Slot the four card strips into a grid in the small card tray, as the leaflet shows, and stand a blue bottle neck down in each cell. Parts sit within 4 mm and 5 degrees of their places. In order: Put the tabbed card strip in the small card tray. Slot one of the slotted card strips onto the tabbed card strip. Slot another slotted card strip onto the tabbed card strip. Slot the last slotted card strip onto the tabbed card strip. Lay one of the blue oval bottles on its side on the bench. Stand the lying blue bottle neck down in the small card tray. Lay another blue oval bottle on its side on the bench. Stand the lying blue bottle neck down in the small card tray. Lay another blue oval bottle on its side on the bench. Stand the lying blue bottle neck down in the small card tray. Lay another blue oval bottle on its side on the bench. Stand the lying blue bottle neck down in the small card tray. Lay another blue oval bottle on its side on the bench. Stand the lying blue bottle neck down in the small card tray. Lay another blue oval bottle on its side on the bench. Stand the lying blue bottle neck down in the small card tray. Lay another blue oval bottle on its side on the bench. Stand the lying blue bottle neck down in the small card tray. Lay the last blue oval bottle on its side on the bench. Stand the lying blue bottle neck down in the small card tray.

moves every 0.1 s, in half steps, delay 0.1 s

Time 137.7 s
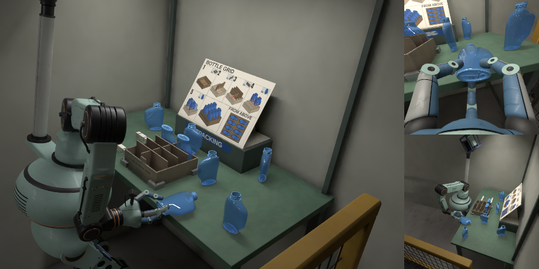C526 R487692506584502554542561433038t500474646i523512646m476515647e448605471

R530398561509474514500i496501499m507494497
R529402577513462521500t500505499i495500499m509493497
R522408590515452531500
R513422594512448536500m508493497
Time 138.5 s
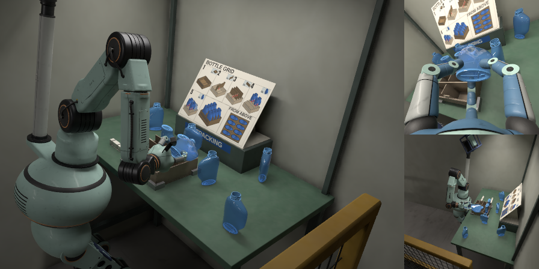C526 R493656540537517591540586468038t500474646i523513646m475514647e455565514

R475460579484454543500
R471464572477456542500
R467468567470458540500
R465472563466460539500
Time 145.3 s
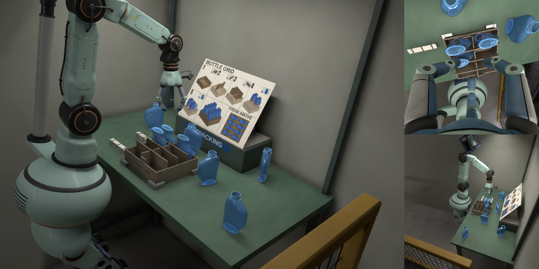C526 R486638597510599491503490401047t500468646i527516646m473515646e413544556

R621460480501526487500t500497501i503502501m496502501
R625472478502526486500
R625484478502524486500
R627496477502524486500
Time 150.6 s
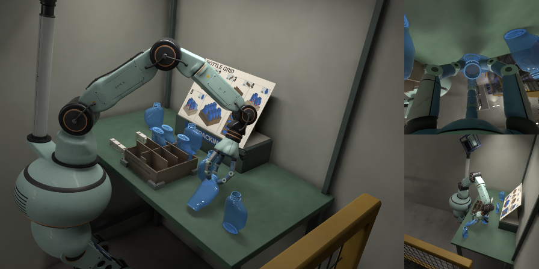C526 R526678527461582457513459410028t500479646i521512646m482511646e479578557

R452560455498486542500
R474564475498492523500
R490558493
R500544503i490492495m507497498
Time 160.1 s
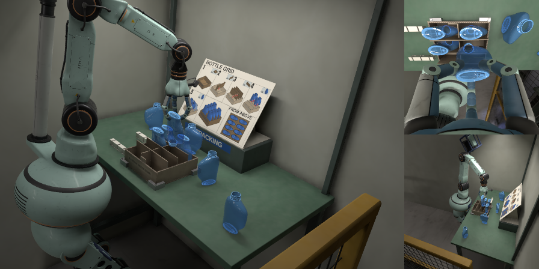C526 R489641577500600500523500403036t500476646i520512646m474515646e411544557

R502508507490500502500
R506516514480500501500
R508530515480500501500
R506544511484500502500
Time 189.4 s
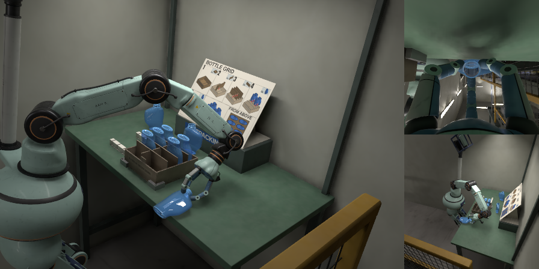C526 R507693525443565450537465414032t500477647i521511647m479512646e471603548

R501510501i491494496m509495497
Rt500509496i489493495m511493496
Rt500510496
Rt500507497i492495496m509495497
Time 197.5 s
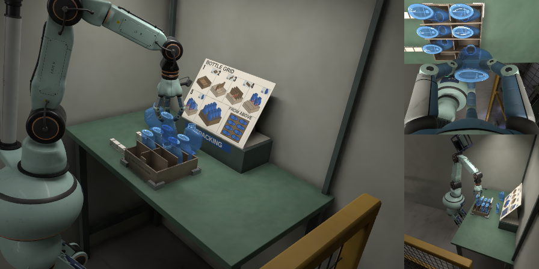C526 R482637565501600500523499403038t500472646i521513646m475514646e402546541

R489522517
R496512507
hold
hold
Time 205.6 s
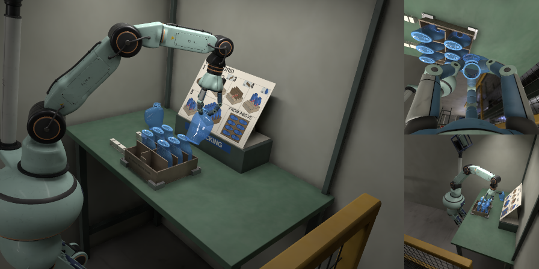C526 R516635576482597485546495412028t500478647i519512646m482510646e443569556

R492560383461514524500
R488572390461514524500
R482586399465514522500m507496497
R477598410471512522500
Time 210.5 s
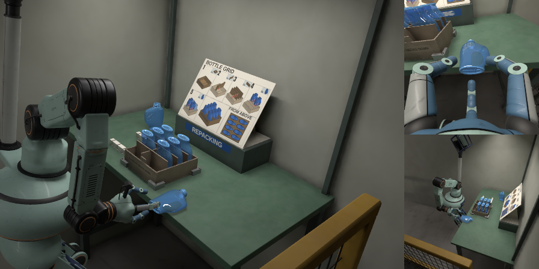C526 R475691503567519571550560437061t500461647i533519647m467519647e440589471

R502536504518500484500
R503524506510500493500
R502512504504500496500
R501504501
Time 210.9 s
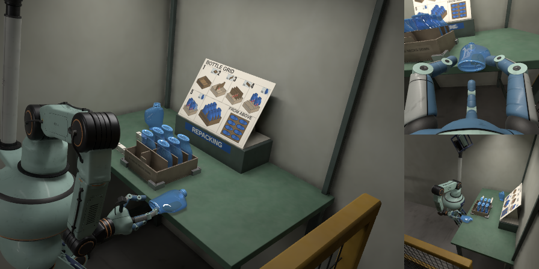C526 R475697503569502573557561445061t500461647i533519647m467519647e444609462

hold
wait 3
R510504512503500500500
R522508523
R526506527501500501500
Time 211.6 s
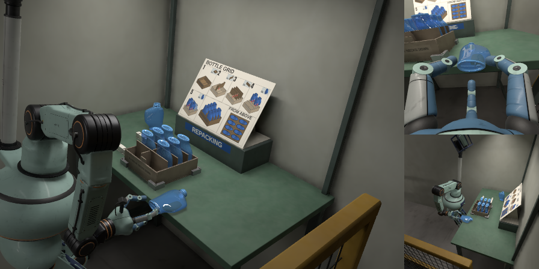C526 R476697504569501573557561445061t500461647i533519647m467519647e446610463

R524502525t500505500i495498500m504497500
R516500518
R507500510t500505500i495497500m504497500
R503500503t500505500i495497500m504498500
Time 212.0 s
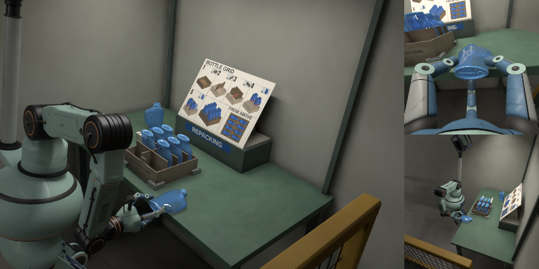C526 R481698509569501573557562445054t500465647i530518647m469517647e451611468

R501500501t500505500i495497500m505498500
Rt500505500i495497500m504498500
Rt500500499i499500500m504498500
Rt500499500m504497500
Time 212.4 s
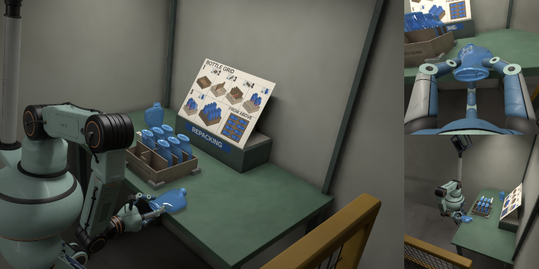C526 R481698510569501573557562445043t500470647i525515647m474515647e452611469

Rt500502499i497498499m502499499
Rt500507499i492496498m505497498
Rt500509498i489494496m508496497
R500496500m508495497
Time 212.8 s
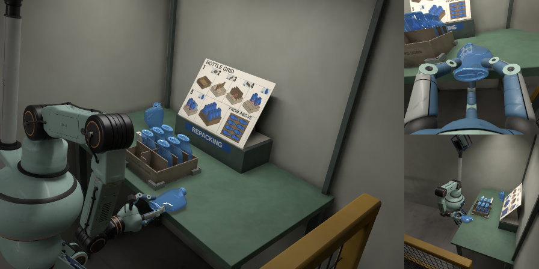C526 R481698510569501573557562445041t500471646i525514647m476514647e452611469

R500476500m509495496
R503452503499500501500t500503499i495499499m506497498
R510434512489500509500i495500499
R518426522478500518500m507497498
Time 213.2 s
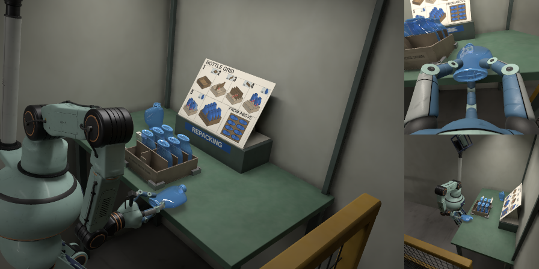C526 R482693510569502572556562445038t500473646i523512646m475514646e451606470

R521424528468498528500i494500498m508496497
R515430528463498534500i493499498m509495497
R512432528460500537500t500504498i492499497m510495496
R511432529460500537500
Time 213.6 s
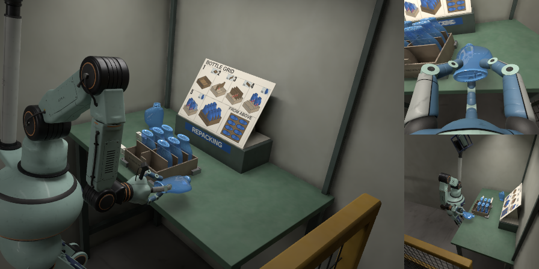C526 R485678515565530570545558432038t500473646i523513646m475514646e442574490

R510432534459498535500m509496497
R507430537459498535500i492499498
R506428541462498535500
R502426545462498535500
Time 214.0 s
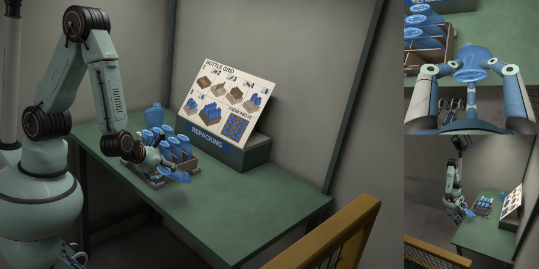C526 R486665522551566555532545417038t500474645i522513646m475514646e421551521

R498428552463498534500
R495426558463498534500
R487428567463498534500
R479432573463498534500
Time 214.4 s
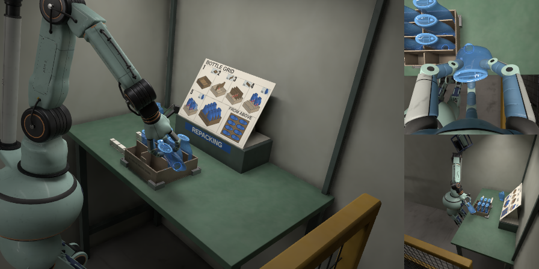C526 R486650532530589534525527407038t500474645i522513646m475514646e400545537

R469438580464498535500
R461444586466498534500
R447454592474498525500
R434468597485500516500
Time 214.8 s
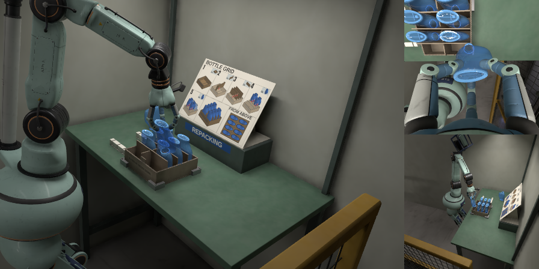C526 R479636549507599507523505403038t500474645i522513646m475514646e392544539

R420486595493500510500
R417502589
R419522578
R427536566
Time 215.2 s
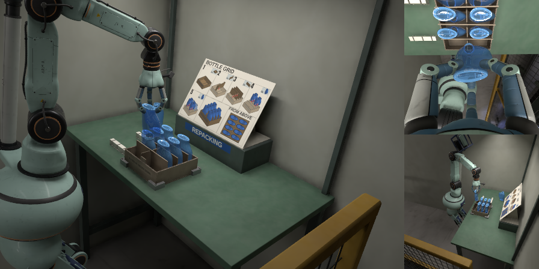C526 R463632569502600498523498403038t500474645i522513646m475514646e387544535

R451540544
R474538525t499503500i492499498m510497497
R489528512
R495514506503500503500
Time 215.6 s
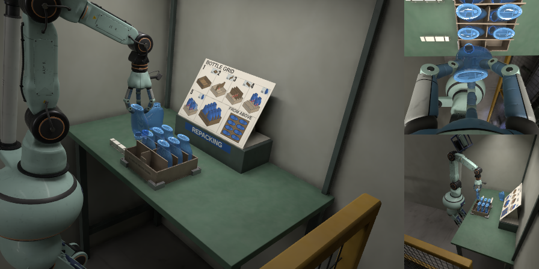C526 R453639579501600499523499403038t500474646i522513646m475514646e386543533

Rt500501499i495500498m508498497
hold
Rm509497497
Ri494499498m510496497
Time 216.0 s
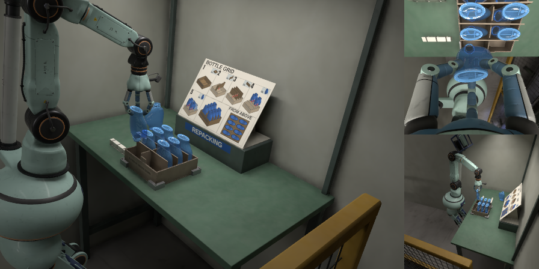C526 R452641580500600500523500403038t500474646i522514646m475515646e387544533

Rt500502500i493499498
Rt500503499i492499497m511495496
hold
Rm510496497
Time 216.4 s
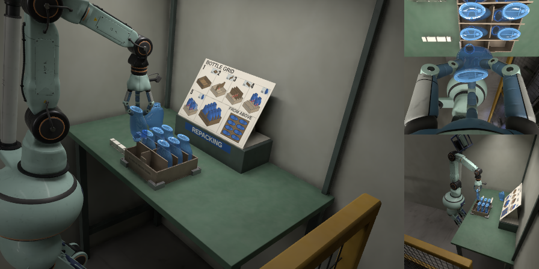C526 R452641580500600500523500403038t500474646i522513646m475515646e387544533

R501502501499502501500i492499498
R504510504492508503500
R510520507485514505500
R510536507486514503500
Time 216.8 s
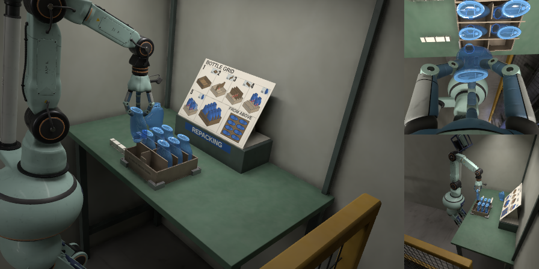C526 R452642580498600496520496402038t500474645i522513646m475515646e389544534

R507548504490508502500
R501552501
R500552500
R500552500
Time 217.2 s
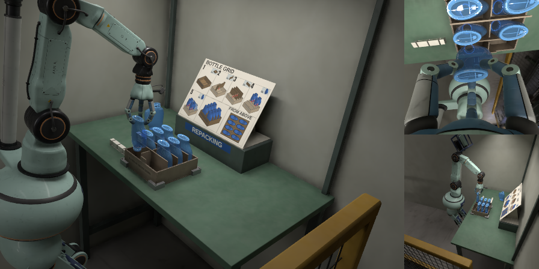C526 R454652581496599490514490402038t500474645i522513646m475515646e397545540

R500552500
R500552500
R500552500
R500544500
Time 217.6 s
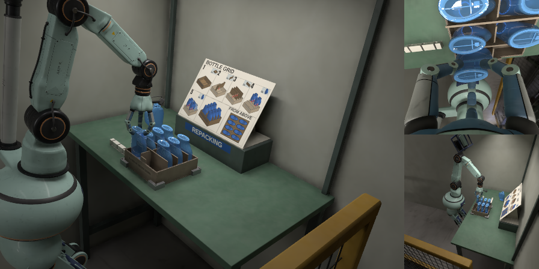C526 R454664581496599490515490402038t500474645i522513646m475515646e402546545

R500534500
R500518500
R500506500500502500500
hold
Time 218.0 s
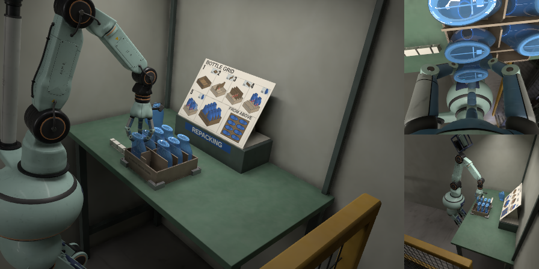C526 R454670581496599490514491402038t500474645i522513646m475515646e406548548

hold
R500500500
hold
hold
hold
R500500500
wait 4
Rt500501500i496500499m505498499
R500502500t500499500i501500500m499500500
Rt500498500i502501500m498501500
Rt500496500i504502500m497502500
R500502500t500492500i508505500m494503500
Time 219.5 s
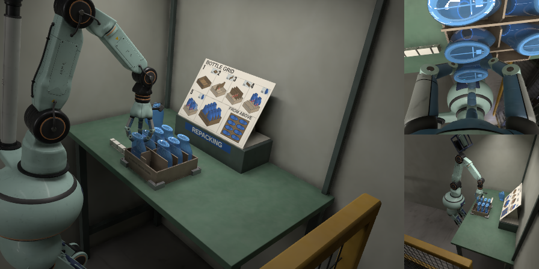C526 R454670581496599490514490401041t500473646i524513646m474516647e406548548

Rt500493501
Rt500495501m497501500
hold
hold
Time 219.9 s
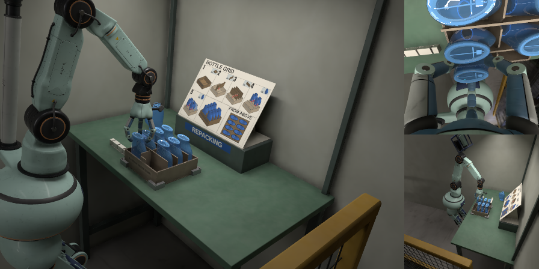C526 R454670581496599490514490401055t500465646i531518646m468518647e406548548

hold
hold
R500476500
R500452508499500501500t500503500i496498500m504498500
R501446537493498507500t500503499m504498499
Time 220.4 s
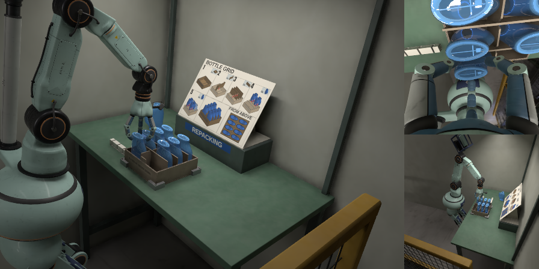C526 R454666581496599490514490401056t500465647i531518646m468518647e405547547

R507454572489494512500t500503500m503498500
R515472604489492512500t500503499i497498499m504498499
R521490621490494510500t500499500i501500500m499500500
R521500627496494507500t500503499i496497499m504498499
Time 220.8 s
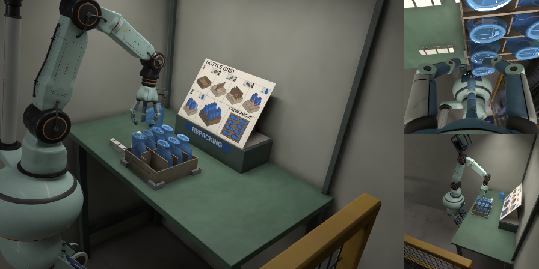C526 R456658598490598483519485403047t500469646i527516646m473516646e409549553

R520504625500492503500t500499501i501500501m499500501
R516504627504492498500t500500501
R513504627507494496500
R510502627510494495500
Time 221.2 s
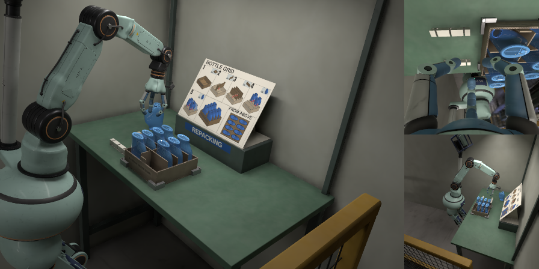C526 R460658625490598482524484404047t500468647i527516647m473516647e419560570

R506500629511492494500
R502498627512492492500
R497496626515492492500
R494498615517494494500
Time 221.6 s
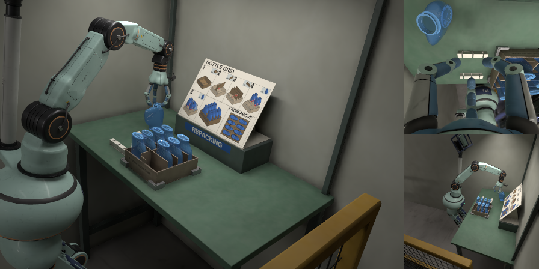C526 R461658653495599488528490405048t500468647i528516647m472516647e422571585

R492500602517494494500
R494508577514496494500
R496516548510498495500
R498512526
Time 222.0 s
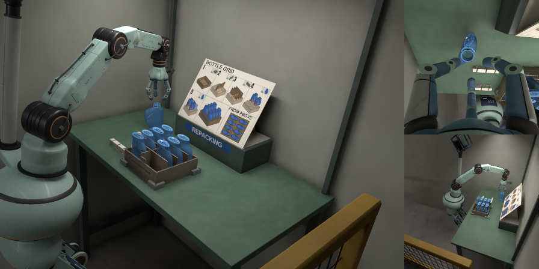C526 R460659672499600497532498405048t500468647i528516647m472516647e422582596

R500508511
R502502504503500500500
hold
hold
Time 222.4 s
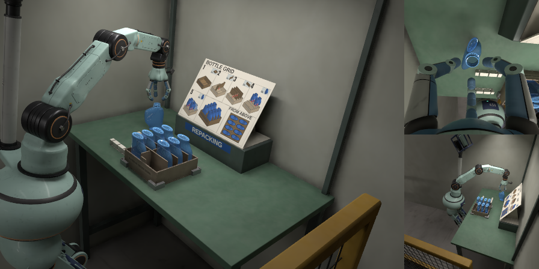C526 R460660675500600499532500405048t500468647i528516647m472516647e422584598

hold
hold
R501518499
R501538499
R501544499
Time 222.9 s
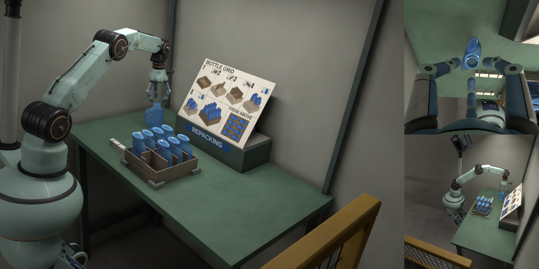C526 R460663674500600500532500405048t500468647i528516647m472516647e422584598

R500538500500502500500t500505500i495498500m505497500
R500526500
R500514500t500505500i495497500m505497500
R500506500t500505500i495497500m505497500
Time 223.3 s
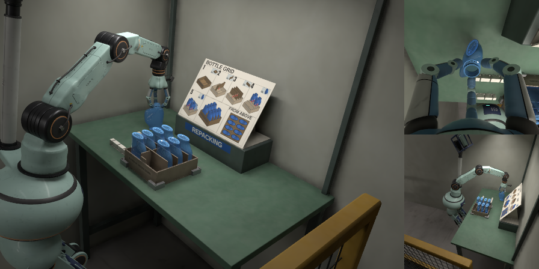C526 R460670674500600499531500405039t500473647i524514647m476513647e423586599

R500502500t500505500i495497500m505497500
Rt500505500i495497500m505497500
Rt500505500i495497500m506497500
Rt500502499i498499499m503499499
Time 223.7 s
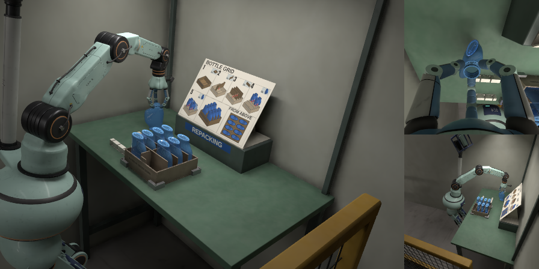C526 R460670674500600500531500405029t500477647i520512647m481511647e423586599

Rt500505498i494496497m506497497
Rt500508496i489494494m510494494
Rt500509496i488493494m512493494
R500496500
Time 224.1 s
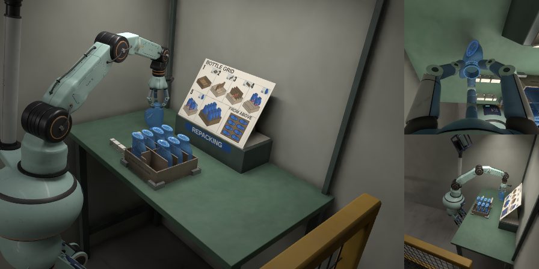C526 R460670674500600500531500405027t500478647i519511647m482510647e423586599

R501474499500496500500
R501448496497492500500
R507422484493478504500
R510408469489464509500
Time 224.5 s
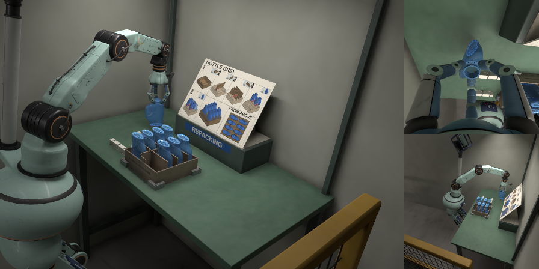C526 R460662673500600498536498407027t500479646i519511646m482510647e422584598

R521400446485452513500
R526404426484446518500
R529418410484446520500
R532430401485450519500
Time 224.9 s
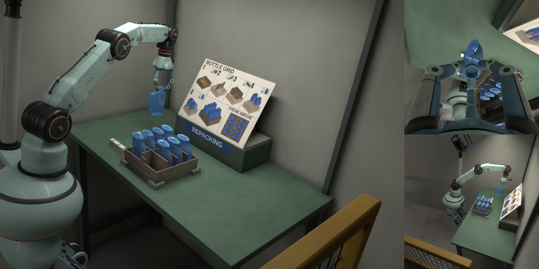C526 R465642660492599487566496425026t500479646i519511646m482510647e425582594

R536440391488454519500
R536452386488456519500
R538464383489460520500
R540472381489462520500
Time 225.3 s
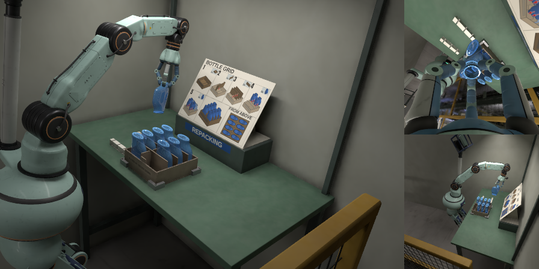C526 R472629637485596475588502452026t500479646i519511646m482510647e428575585

R540480378489464520500
R538488377491466522500
R540496376491466522500
R541504377491466522500
